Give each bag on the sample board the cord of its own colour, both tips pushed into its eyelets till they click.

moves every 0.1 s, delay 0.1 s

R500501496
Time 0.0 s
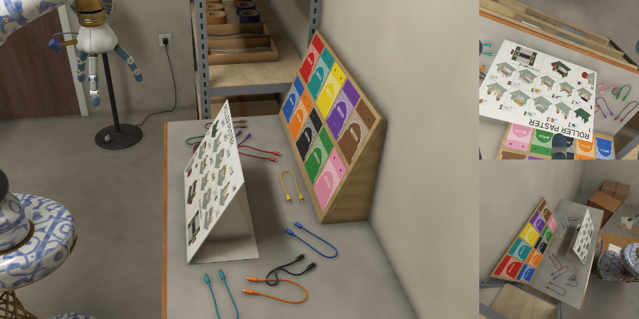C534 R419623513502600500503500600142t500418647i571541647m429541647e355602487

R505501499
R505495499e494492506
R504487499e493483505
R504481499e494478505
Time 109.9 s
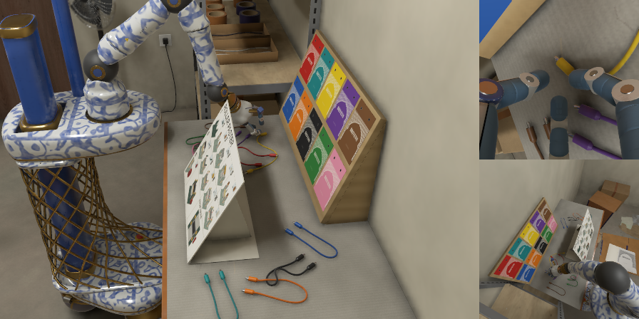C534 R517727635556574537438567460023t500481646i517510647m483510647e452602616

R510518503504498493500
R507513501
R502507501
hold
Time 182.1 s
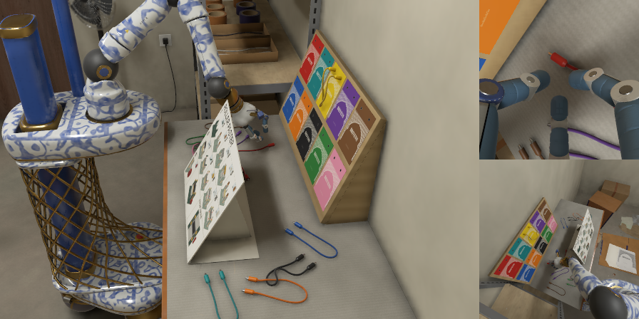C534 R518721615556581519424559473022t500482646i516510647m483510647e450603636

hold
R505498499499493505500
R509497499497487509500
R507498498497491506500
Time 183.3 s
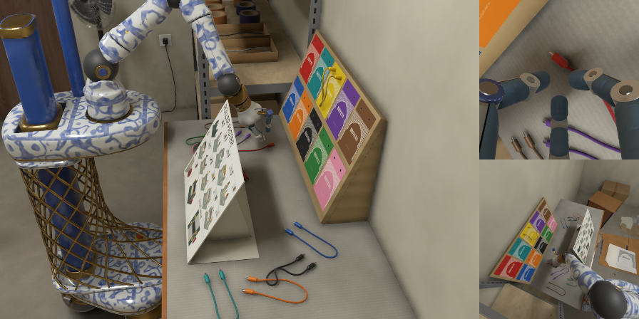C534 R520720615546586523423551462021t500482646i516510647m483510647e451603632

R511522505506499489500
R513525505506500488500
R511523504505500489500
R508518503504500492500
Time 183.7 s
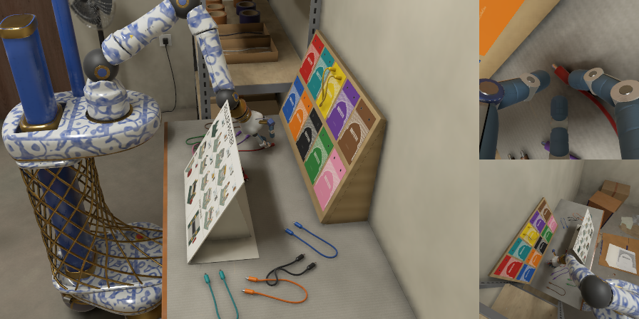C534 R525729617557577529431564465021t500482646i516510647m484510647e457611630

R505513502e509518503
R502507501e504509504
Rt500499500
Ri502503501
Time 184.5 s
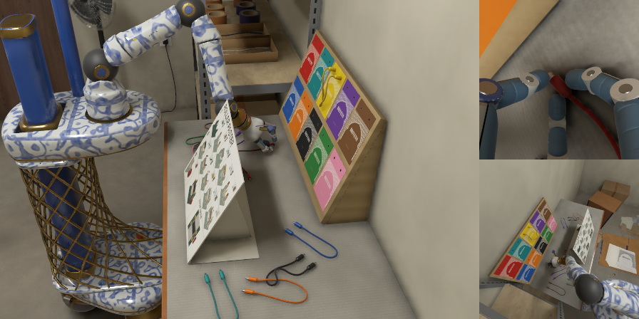C534 R527733618561573531435568467019t500481646i515507645m485507645e461618631

Rm498507502
Rt500504501i496500502m505500502
Rt500506500i487494497m513494497
Ri488495497m513495497
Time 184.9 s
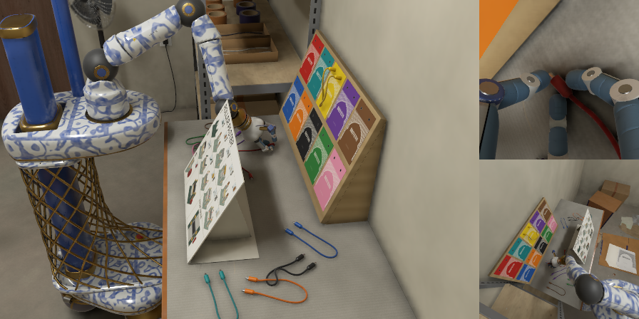C534 R527733618561573531435568467016t500483647i514507646m486506646e461618631

Ri492498498m508498498
Ri493502499m507502498
hold
Rm507502498
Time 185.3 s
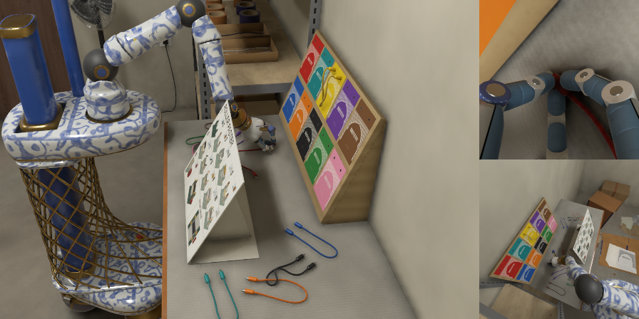C534 R527733618561573531435568467009t500487646i511503646m489503646e461618631

hold
hold
hold
R500498501
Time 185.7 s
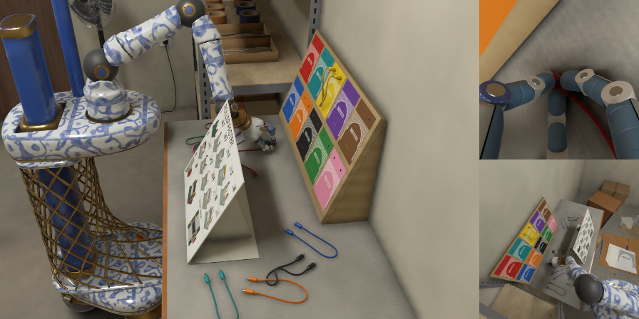C534 R527733618561573531435568467009t500487646i511504647m489504647e461618631

R500494501
R501490500
R500487500
R500486500
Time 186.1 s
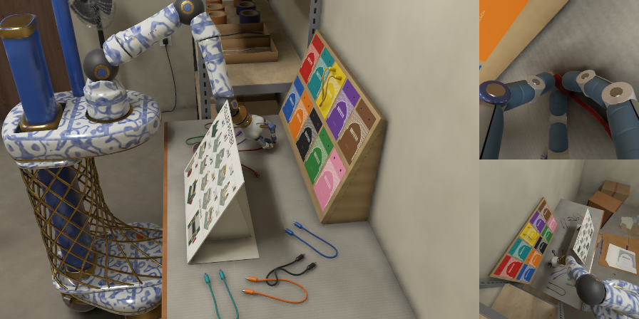C534 R527730618561573531435568467010t500487646i511506647m489505647e460616631

R500486500
R500491499
hold
hold
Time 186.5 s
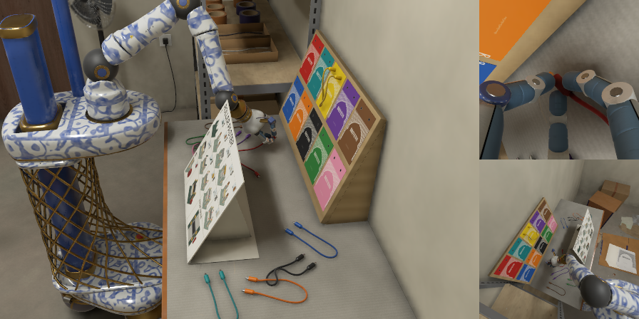C534 R527725618561573531435568467010t500487646i511506647m489505647e458612630

hold
hold
hold
hold
hold
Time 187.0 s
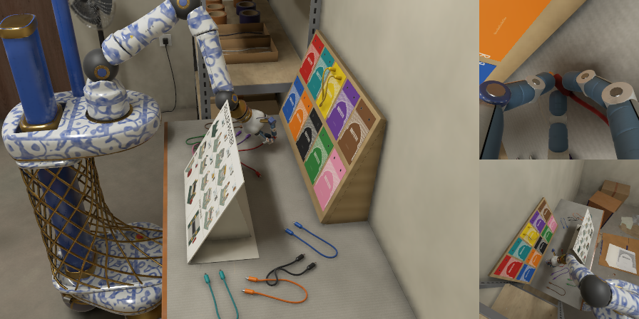C534 R527725618561573531435568467010t500487646i511506647m489505647e458612630

R499487504495493497500
R497472506490485494500
R496461505487480492500
R496455503485477490500
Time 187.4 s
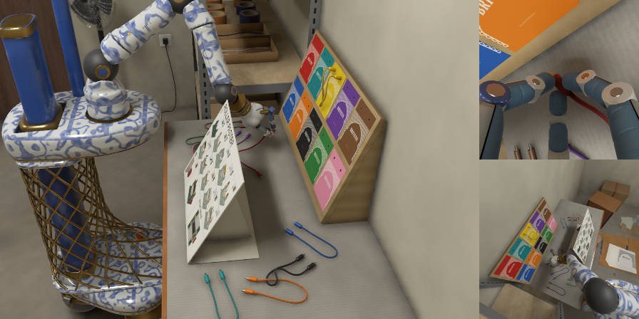C534 R526717620560573533445568451010t500487646i511506647m489505647e455607631

R497452503483475489500e474473504
R496452504483475489500e472474503
R496452506484476489500e471474499
R497451505484476489500e471475496
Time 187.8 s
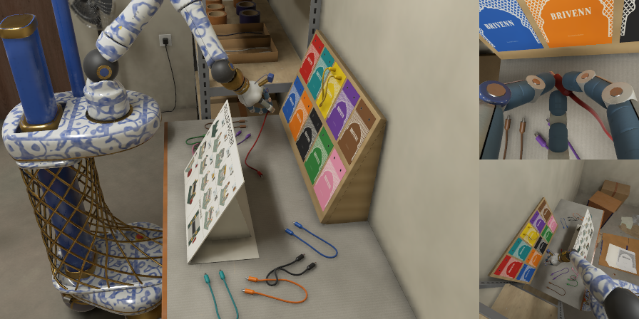C534 R524696622560571537481557420010t500487646i511506647m489505647e443595633

R497451505484475488500e471477495
R496452506484475488500
R496452506484476488500
R496452505484476487500
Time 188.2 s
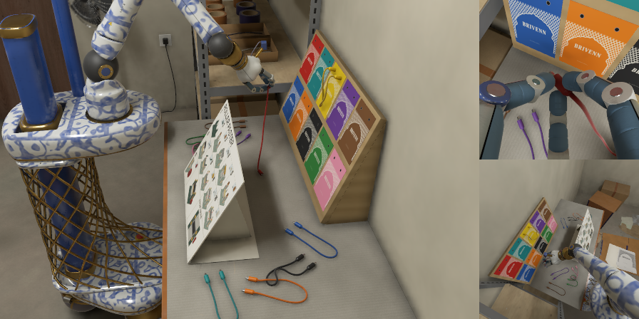C534 R522675624558570541522535409010t500487646i511506647m489505647e429585630

R497452505484476486500
R497453505485477487500
R497461505488481489500
R498471503491486492500
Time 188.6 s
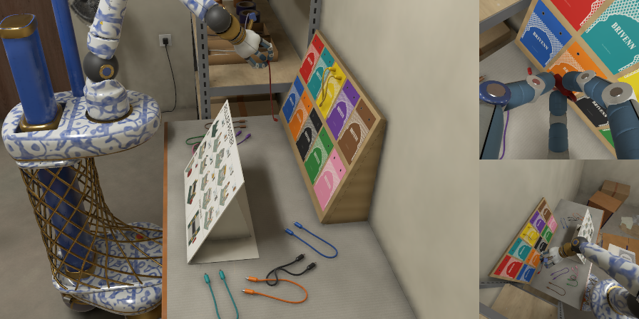C534 R521654626558568545558506418010t500487646i511506647m489505647e417578625

R499485501495492496500
R500496501
hold
R500500500
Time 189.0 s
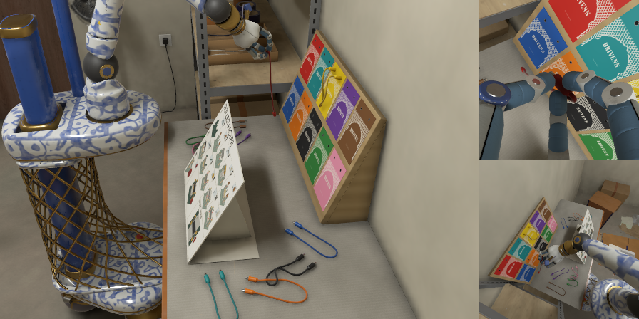C534 R520648627557568547565497424010t500487646i511506647m489505647e413576623

hold
B500498500
B500492500
B500485500
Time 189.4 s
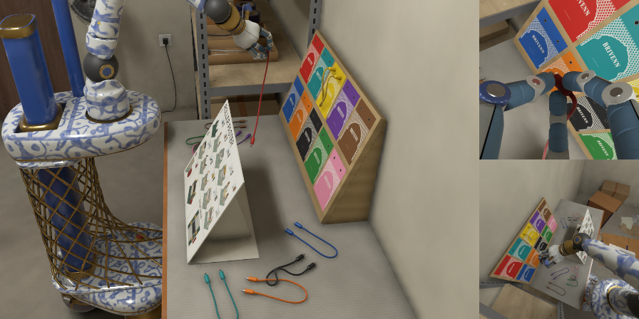C534 R520648627557568547565497424010t500487646i511506647m489505647e413576623

B500477500
B500470500
B500464500
B500458500
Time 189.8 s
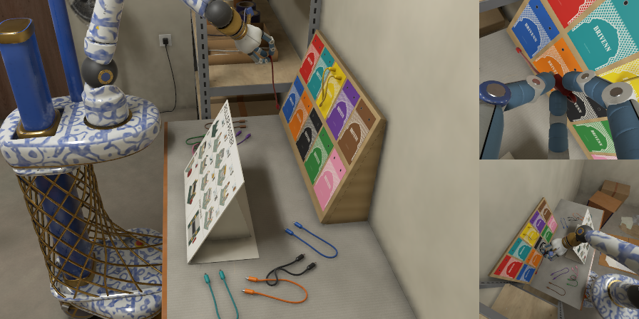C534 R522648615557568547565497424010t500487646i511506647m489505647e414576613

B500453500
B500450500
B500447500
B500445500
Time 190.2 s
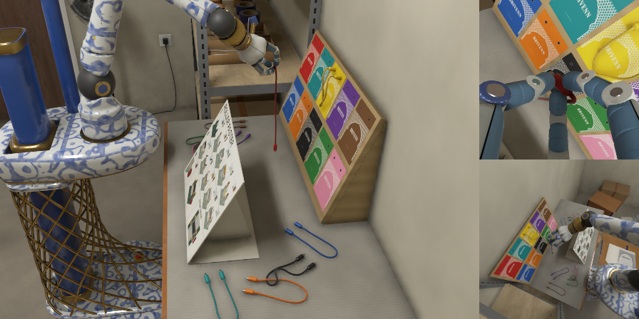C534 R524648594557568547565497424010t500487646i511506647m489505647e417576593

B500444500
B500444500
B500446500
B500448500
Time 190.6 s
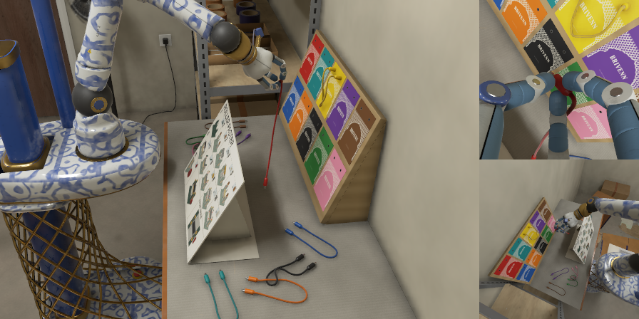C534 R527648569557568547565497424010t500487646i511506647m489505647e420576568

B500452500
B500457501
B500462500
B499468500
